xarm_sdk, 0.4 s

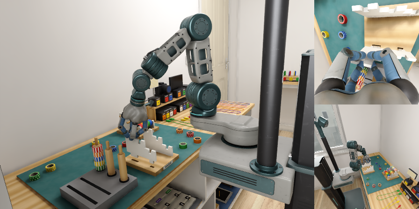R 471 193 930, 34 0 -94, -67 70 -24, 13, tips 0 -16 155, 16 0 155, 0 16 156, -15 0 156. Base. Camera -181 799 1294, 61 -75 -26, -78 -62 -7
arm.set_servo_cartesian([471.1, 192.6, 929.6, -165.6, 13.6, -132.9])
arm.set_gripper_position(67)
arm.move_thumb(0.0, -15.9, 155.5)
arm.move_index(15.8, 0.0, 155.3)
arm.move_middle(0.0, 15.7, 155.6)
arm.move_ring(-15.4, 0.0, 155.9)
base.move(0.0, 0.0, 0.0)

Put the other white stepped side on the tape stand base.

arm.set_servo_cartesian([472.6, 192.9, 920.3, -166.7, 13.5, -132.7])
arm.set_gripper_position(0)
arm.move_thumb(0.0, -3.6, 149.2)
arm.move_index(-3.2, -1.0, 144.3)
arm.move_middle(1.0, -2.3, 145.5)
arm.move_ring(4.6, -1.0, 143.9)
base.move(-0.1, 0.0, 0.0)
